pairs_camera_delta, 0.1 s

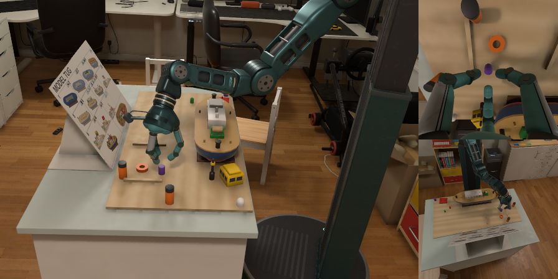R -138 46 1176, -6 86 51, 46 -43 78, 33, tips 0 -25 152, 21 12 152, -21 12 152. Base. Camera 716, 6 -86 -51

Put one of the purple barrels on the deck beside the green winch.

position x=-1 y=+9 z=+6 grip=-1 thumb thumb_x=+0 thumb_y=+0 thumb_z=+0 index index_x=+0 index_y=+0 index_z=+0 middle middle_x=+0 middle_y=+0 middle_z=+0 | base forward=+0 left=+0 turn_left=+0.0
